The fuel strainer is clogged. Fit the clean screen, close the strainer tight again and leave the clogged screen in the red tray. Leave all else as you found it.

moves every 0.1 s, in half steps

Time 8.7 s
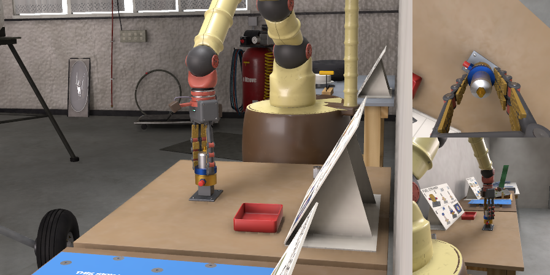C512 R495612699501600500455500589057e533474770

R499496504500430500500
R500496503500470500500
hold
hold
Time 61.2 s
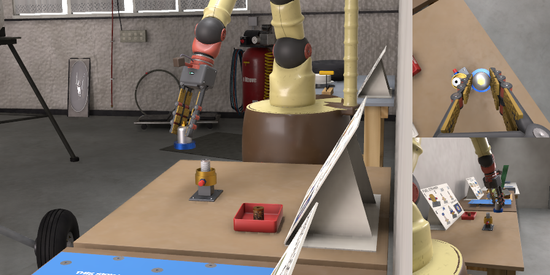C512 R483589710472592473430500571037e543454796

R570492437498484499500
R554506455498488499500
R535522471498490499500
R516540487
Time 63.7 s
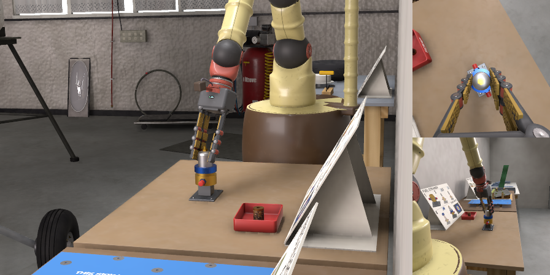C512 R495605699475592470423500564037e543462784

hold
R499502504500500500532
hold
hold
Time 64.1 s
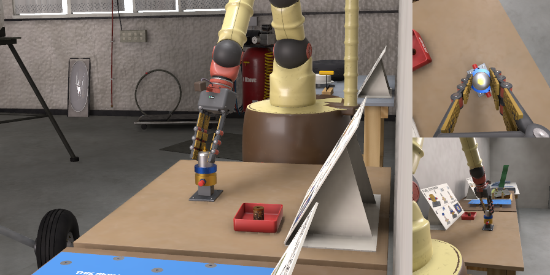C512 R495605699475592470423500564037e543462783

hold
R500500503
hold
hold
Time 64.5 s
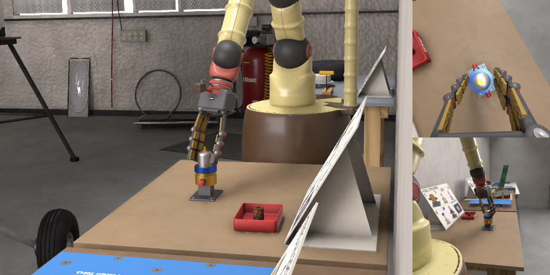C512 R495605699475592470423500564061e543462783

hold
hold
R498498503503502495500
R498500503509502491500
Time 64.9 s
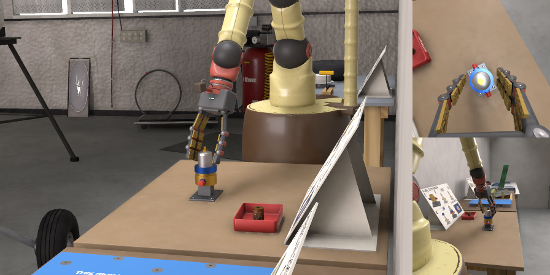C512 R495605699476593471424500564070e543462783

R499504502515504486500
R500508503520506482500
R500510500522508479500
R499510502523506477500
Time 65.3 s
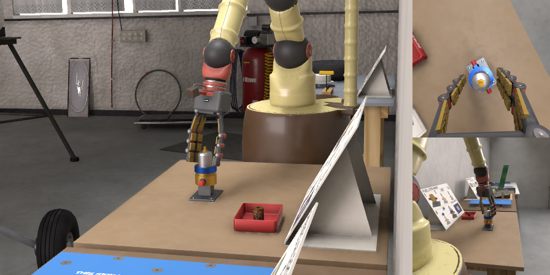C512 R495607699486598484426500567070e539466778

R500508503522506479500
R500508503521506481500
R500510503515504486500
R500512503510502490500
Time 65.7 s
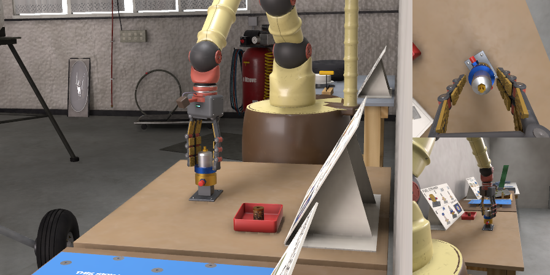C512 R495610699499600498429500570070e535473772

R499508504
R499500504501502498500
R499496504
R500496503500500500476
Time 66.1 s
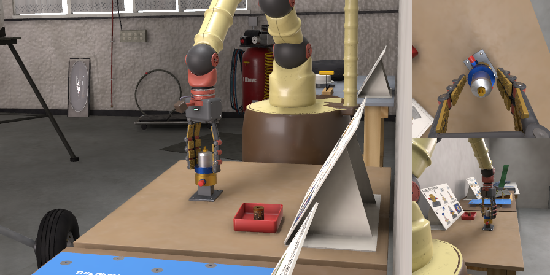C512 R495611699501600500430500571070e533474771

hold
hold
hold
hold
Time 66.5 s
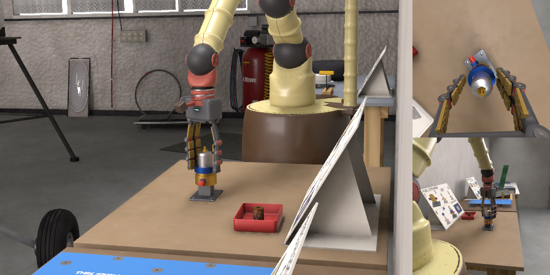C512 R495611699501600501429500571069e533474771

hold
hold
hold
hold
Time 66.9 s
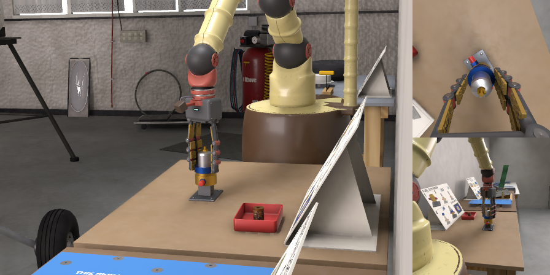C512 R495611699501600501429500571057e533474771

hold
hold
hold
R500496503500546500500
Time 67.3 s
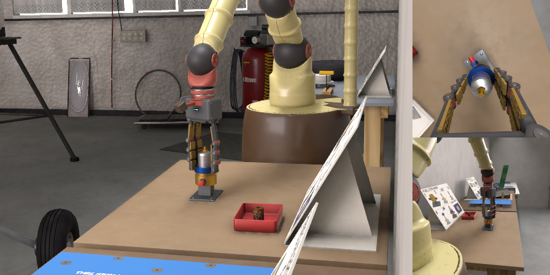C512 R495611699501600501429500571057e533474771

R500496503500590500500
R500496503500616500500
R500496503500618500500
R500496503500618500500
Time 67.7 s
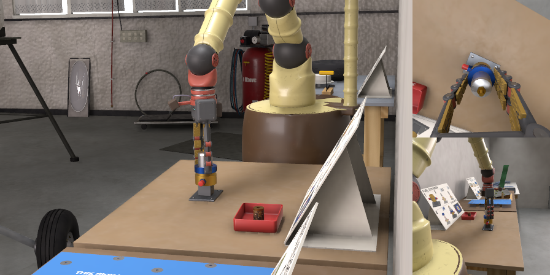C512 R495611699501600500491500600057e534474771

R500496503500618500500
R500496503500618500500
R500496503500618500500
R500496503500618500500
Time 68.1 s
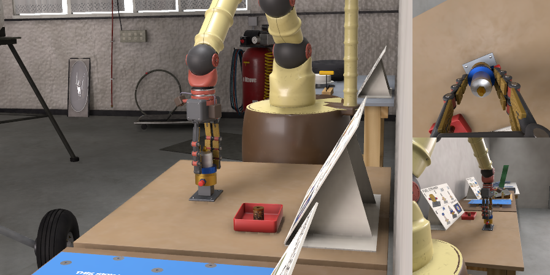C512 R495611699500600500567499575057e534474771

R499496502500618500500
R499496502500616500500
R499496502500616500500
R499496502500618500500
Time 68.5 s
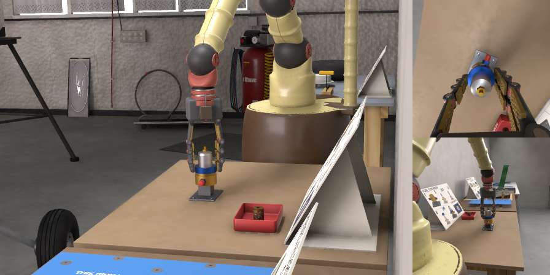C512 R495611699500600501599500513057e534475771

R499496502500618500500
R499496502498618499500
R499498502498618499500
R499498502500618500500
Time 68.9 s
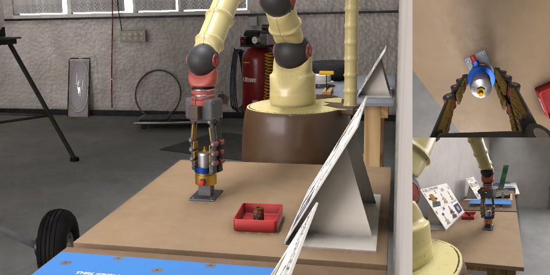C512 R495611699500600501571500429057e534475771

R499498502500618500500
R499498502498618499500
R499498502498618499500
R499498502500618500500
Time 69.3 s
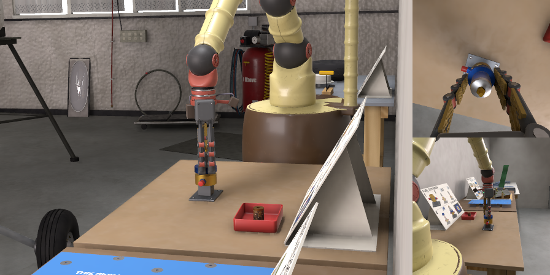C512 R495611699500600501497501400057e534475771

R499498502500618500500
R499498502498616499500
R499498502498616499500
R498498503500618500500
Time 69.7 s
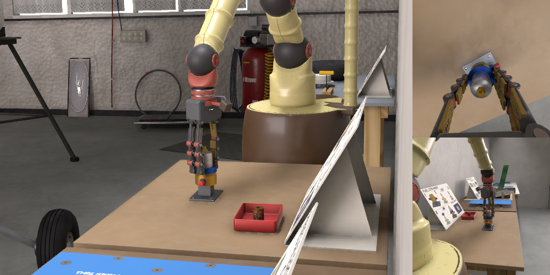C512 R495611699501600501433501426057e534475771

R499498502500618500500
R500498503500618500500
R500498503500610500511
R500498503500572500500
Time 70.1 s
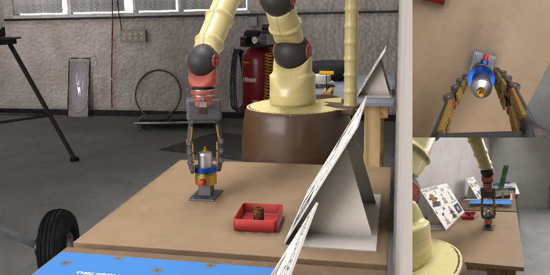C512 R495612699500600501400500507057e534475771

R500498503500530500500
hold
hold
hold
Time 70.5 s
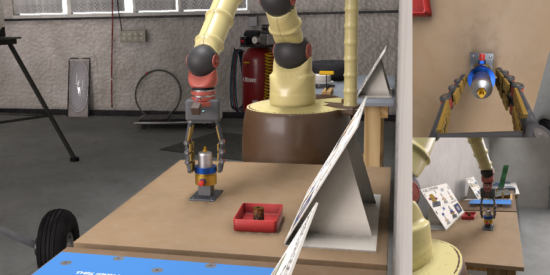C512 R495612699500600501402500520068e534475771

R499494504498492499500
R499494504498456499500
R498496503499414502500
R499498502499388502500
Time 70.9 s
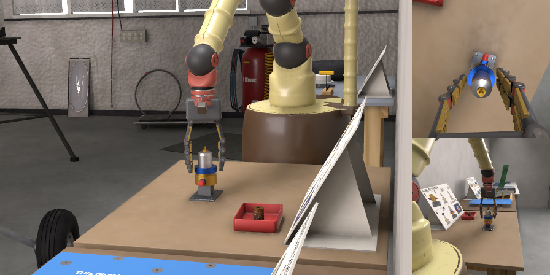C512 R495612699501600500400501492068e534475772

R500498503500382500500
R500496503500382500500
R499496504500382500500
R499496504500382500500
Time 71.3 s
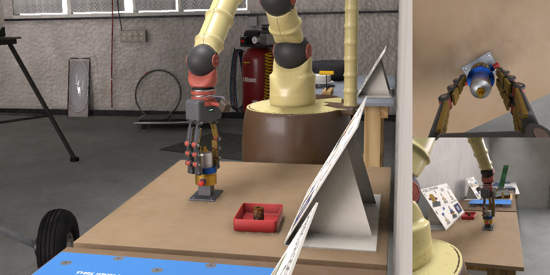C512 R495612699500600500430500428068e534475772

R499496504500384500500
R500496503499384502500
R500496503499382502500
R500496503500382500500
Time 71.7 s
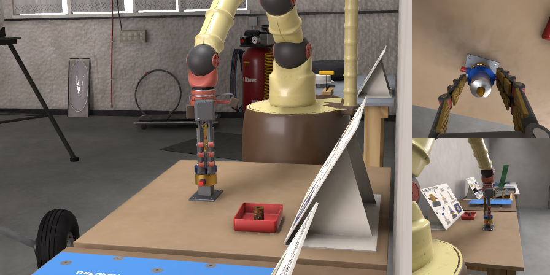C512 R495612699500600500514500401068e534475772

R499496502500382500500
R498498503500384500500
R499498504500384500500
R499496504500382500500
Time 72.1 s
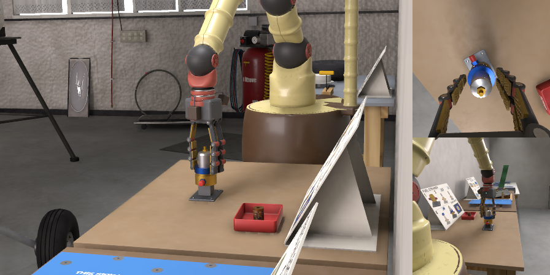C512 R495612699501600500575500434068e534475772

R500496503499382502500
R500496503499382502500
R500496503499384502500
R500496503500384500500
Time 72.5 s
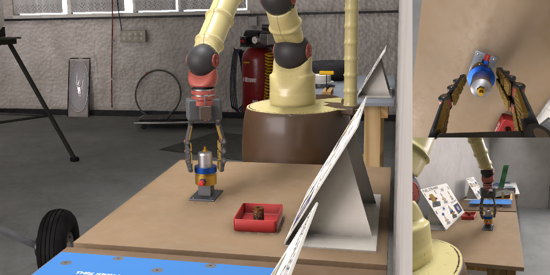C512 R495611699500600500598500520068e534475772

R500498503500382500500
R499496502500382500500
R499496502499382502500
R499496502499384502500
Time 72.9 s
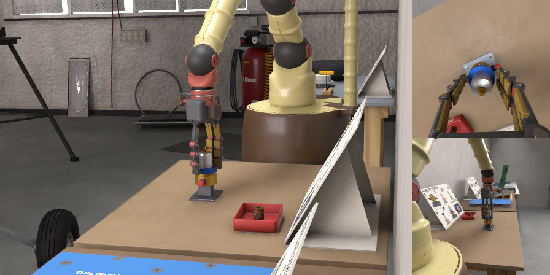C512 R495612699501600500553499585068e534476772

R500496503500384500500
R500496503500382500500
R500496503500382500500
R499496504499382502500
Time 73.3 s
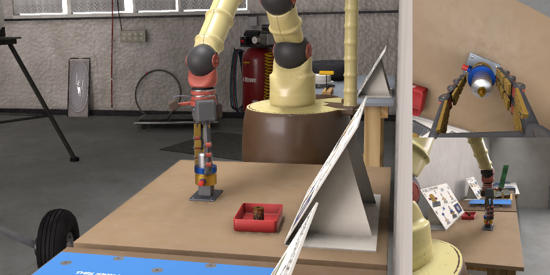C512 R495612699501600501484499599068e534476772

R499494502499390502500
R500496503500428500500
hold
hold
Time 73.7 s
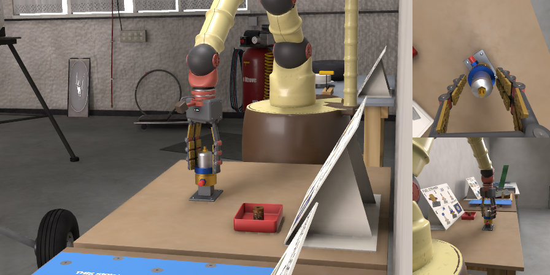C512 R495611699500600501430500571068e534476772

R499496504498500499478
R499496504
hold
hold
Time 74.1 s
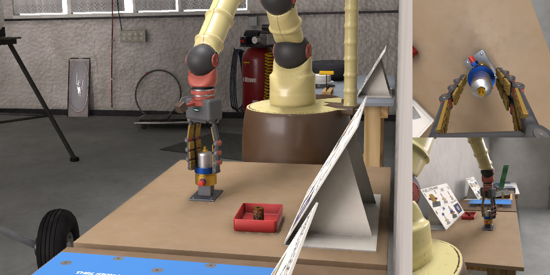C512 R495611699501600500429500571064e534476772

hold
hold
hold
hold
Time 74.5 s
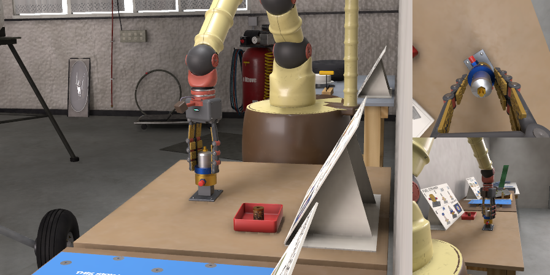C512 R495611699501600500429501571057e534476772

hold
hold
R499498502500546500500
R499498502500590500500
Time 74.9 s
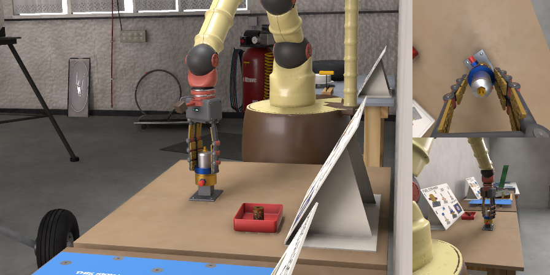C512 R495611699501600500430501572057e534476772

R499498502500616500500
R499498502500618500500
R500498503500618500500
R500498503500618500500
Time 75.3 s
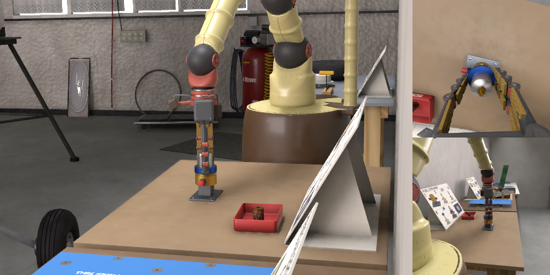C512 R495612699500600500512500599057e534476772

R500498503501618498500
R500498503501618498500
R500498503501618498500
R500498503500618497500
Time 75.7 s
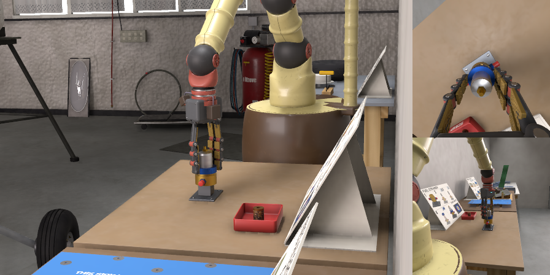C512 R495612699500600500574500567057e534476772

R500498503500616497500
R500498503500616497500
R500498503500618497500
R500498503500618497500
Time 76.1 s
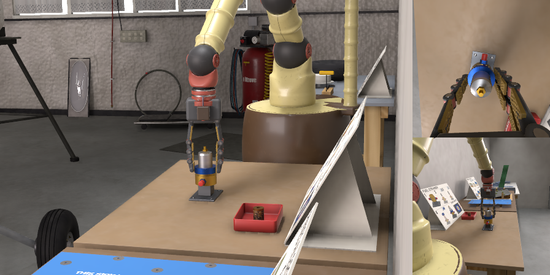C512 R495612699500600500599500483057e534476772

R499498502498618499500
R499498502498618499500
R499498502498618499500
R499498502498618499500
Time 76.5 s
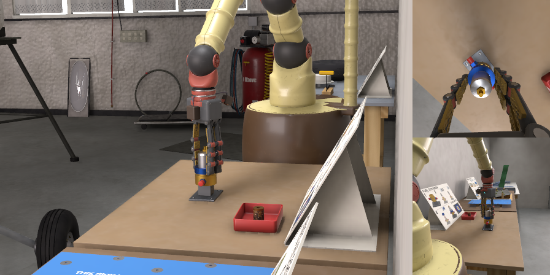C512 R495612699500600501555501417057e534476772

R499498502498618499500
R499498502498618499500
R499498502497618500500
R499498502497618500500
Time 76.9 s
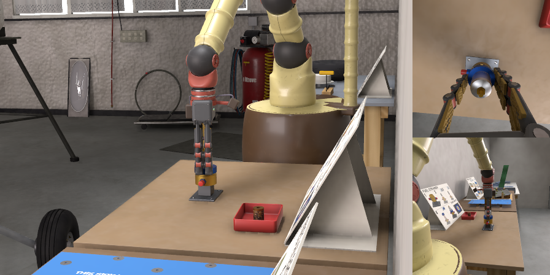C512 R495612699500600501487501401057e534477772

R499498502497618500500
R499498502497618500500
R499498502497616500500
R499498502497616500500
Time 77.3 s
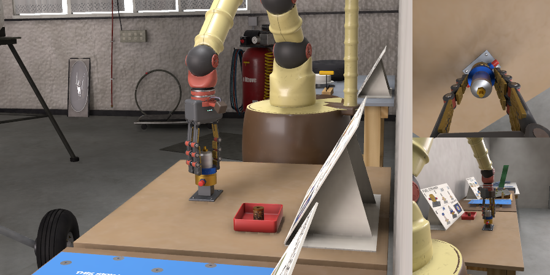C512 R495612699501600501413501450057e534477772

R499498502499618502500
R499498502499612502511
R499498502499572502500
R499498502499530502500
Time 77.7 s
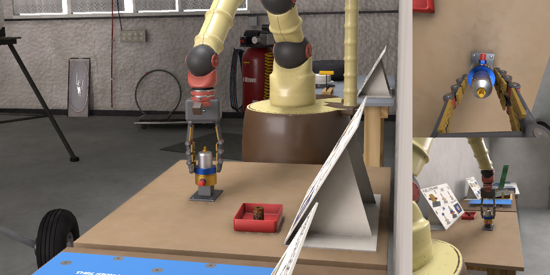C512 R495612699501600501402501518057e534477772

hold
hold
hold
hold
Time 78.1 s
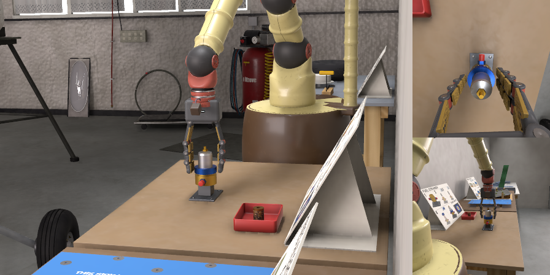C512 R495612699501600500402500521068e534477772

hold
R499496504500492500500
R500496503500454500500
R500496503500412500500
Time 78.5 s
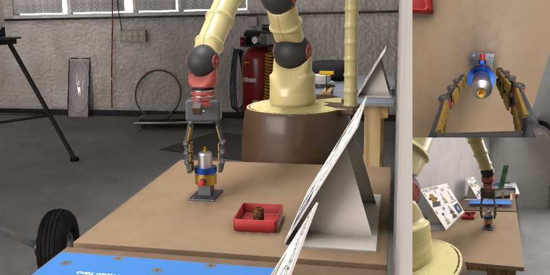C512 R495612699500600500400500510068e534477772

R500496503500388500500
R499496504500384500500
R498496503500384500500
R499496502500382500500
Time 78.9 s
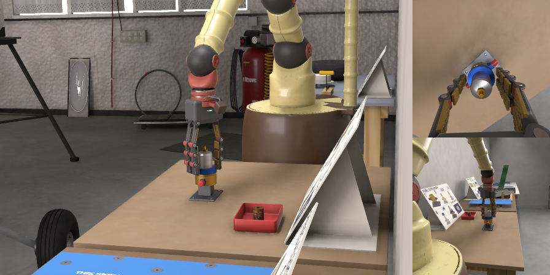C512 R495612699500600501417501444068e534477772

R500496503500382500500
R500496503500382500500
R499496504500384500500
R499496504500384500500
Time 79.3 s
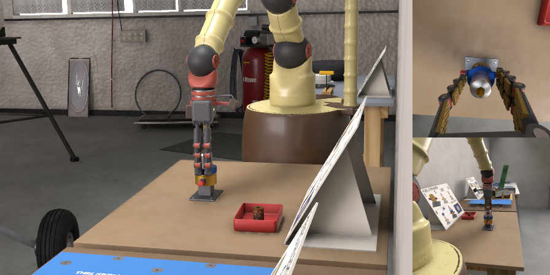C512 R495612699500600501494501400068e534477772

R499498504500382500500
R500496503500382500500
R499496502500382500500
R499496502500382500500
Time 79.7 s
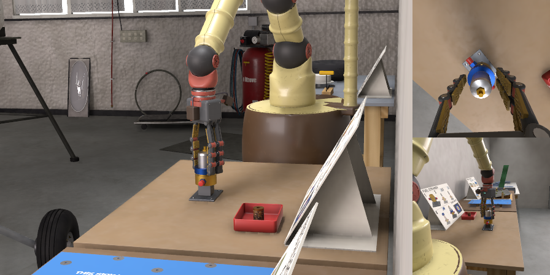C512 R495612699500600501568500427068e534477772

R500496503500384500500
R500496503500384500500
R500496503500382500500
R499498504500382500500
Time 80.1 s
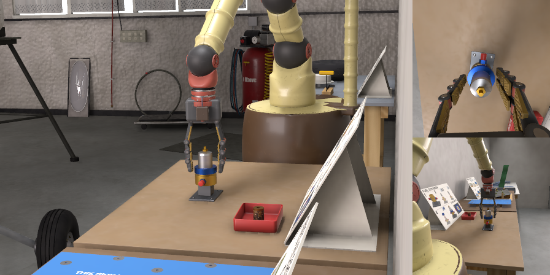C512 R495612699500600501600500500068e534477772

R499498504500382500500
R500496503498384499500
R499496502498384499500
R499496502499382502500
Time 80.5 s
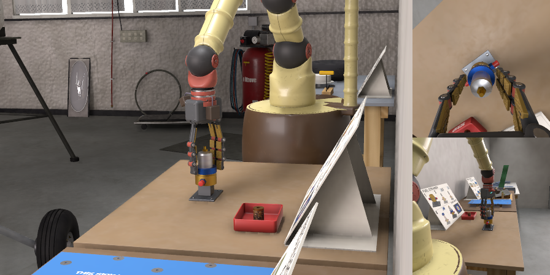C512 R495612699501600500569499572068e534477772

R499496504499382502500
R500496503500382500500
R500496503500384500500
R500498503500384500500
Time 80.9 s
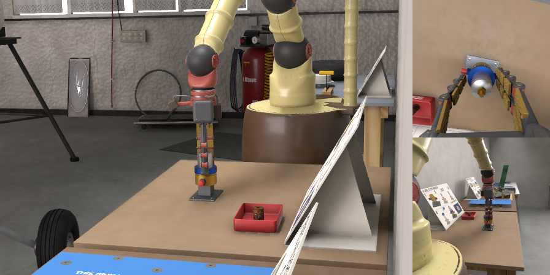C512 R495612699501600501495499600068e534477772

R500496503499382502500
R500496503500390500500
R500494503500428500500
R500496503500470500500
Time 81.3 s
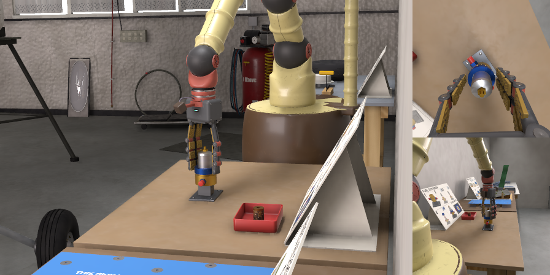C512 R495612699500600501431500573068e534477772

hold
R499498504498500499478
hold
R498496503
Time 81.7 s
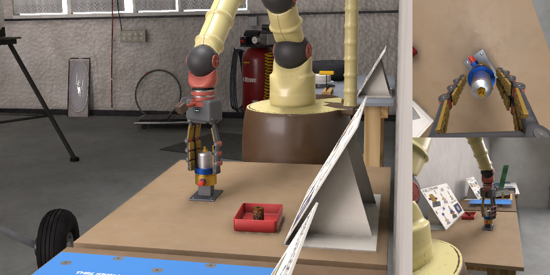C512 R495612699501600500429500571068e534477772

hold
hold
hold
hold
